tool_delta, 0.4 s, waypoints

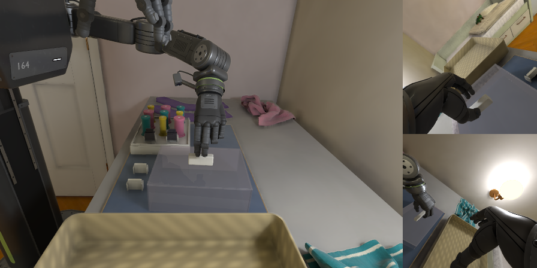R -91 9 285, 0 100 0, 99 0 -13, 81, tips 13 -10 103, 18 89 104, 3 90 105, -11 90 102, -24 88 86. L 12 239 428, 0 100 -4, 2 4 100, 27, tips 12 -20 104, 20 -59 105, 6 -59 105, -8 -34 55, -18 -33 50. Base. Camera 1143, 2 43 90, 100 -5 0

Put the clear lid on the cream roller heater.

R500500500 L500501524500500499492t500496500i500505500m500505500r500500500l500500500 B500500500
